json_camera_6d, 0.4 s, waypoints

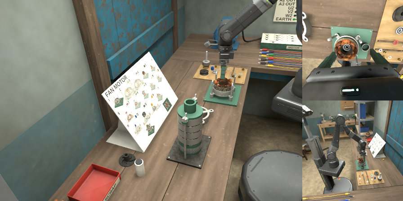R 374 -153 1229, 9 83 56, 25 -56 79, 110. Base. Camera 726, -9 -83 -56
{"arm": {"position": [0.374, -0.153, 1.229], "rotation": [-0.964, -0.069, 0.258, 0.251, -0.559, 0.790], "gripper": 0.110}, "base": [0.000, 0.000, 0.000]}

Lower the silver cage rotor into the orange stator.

{"arm": {"position": [0.366, -0.220, 1.298], "rotation": [-0.951, -0.099, 0.293, 0.297, -0.560, 0.774], "gripper": 0.044}, "base": [0.000, 0.000, 0.000]}
